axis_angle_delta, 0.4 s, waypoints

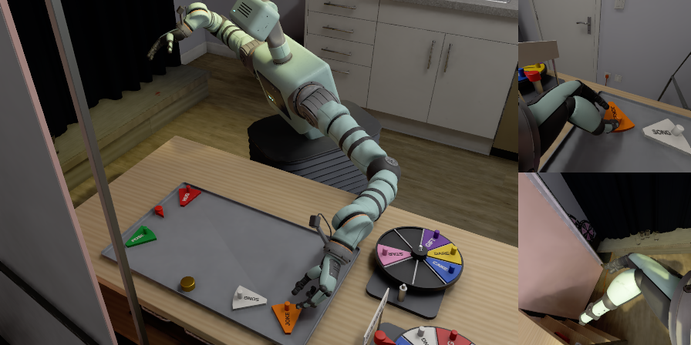R 470 -287 211, 61 68 -42, 58 -74 -34, 81, tips 13 -10 103, 18 89 104, 3 90 105. L 477 770 46, 75 -20 -63, -25 -97 0, 14, tips 13 -21 104, 13 -57 106, 6 -37 62. Base. Camera 824 1358 881, -33 -74 -59, -91 42 -2

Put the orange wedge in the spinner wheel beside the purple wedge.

right position: 0.0 0.0 0.0; rotation: 0.27 -0.86 0.44 0.2
left position: 1.1 -0.5 -1.2; rotation: 0.67 -0.37 -0.64 0.1; gripper: 1.4; thumb: 0.0 0.0 0.0; index: 0.0 0.0 0.0; middle: 0.0 0.0 0.0
base: 0.0 0.0 0.0
